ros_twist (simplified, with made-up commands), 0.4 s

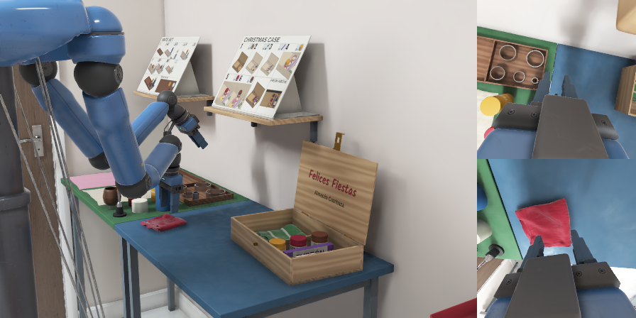R 464 112 78, 0 11 -99, 4 -99 -11, 56. L 687 224 258, 61 -8 -79, -13 -99 0, 26. Base. Camera -522 -1534 662, 61 77 -21, 78 -62 -1

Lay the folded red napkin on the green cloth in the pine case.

right_twist: {linear: {x: -0.003, y: -0.015, z: 0.000}, angular: {x: -0.03, y: -0.01, z: 0.02}}
right_gripper: {position: 0.056}
left_twist: {linear: {x: 0.000, y: 0.000, z: 0.000}, angular: {x: 0.00, y: 0.00, z: 0.00}}
left_gripper: {position: 0.026}
cmd_vel: {linear: {x: 0.000, y: 0.000}, angular: {z: 0.000}}
